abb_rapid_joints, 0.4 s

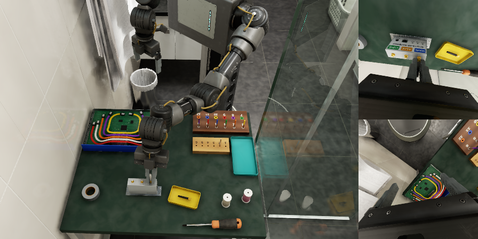R joints 142 -8 -129 101 -34 43 -158, 456 12 236, 0 0 -100, 0 100 0, 110. L joints 63 5 -14 51 29 -94 7, 778 332 92, 33 19 -92, -52 85 -1, 8. Torso joints 655. Camera 1111 763 1077, -47 -42 -77, -66 75 0
T_ROB_R: MoveAbsJ [142.0,-7.6,-128.9,100.9,-34.3,42.7,-158.0], vmax, fine, tool0;
T_ROB_R: g_MoveTo 110.0;
T_ROB_L: MoveAbsJ [62.6,5.1,-13.7,50.7,29.0,-93.8,7.3], vmax, fine, tool0;
T_ROB_L: g_MoveTo 8.1;
Set_torso [654.8];

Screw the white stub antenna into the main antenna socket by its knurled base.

T_ROB_R: MoveAbsJ [141.9,-7.6,-129.0,100.8,-34.3,42.8,-158.1], vmax, fine, tool0;
T_ROB_L: MoveAbsJ [59.4,4.0,1.5,56.8,14.3,-93.7,-13.4], vmax, fine, tool0;
T_ROB_L: g_MoveTo 0.1;
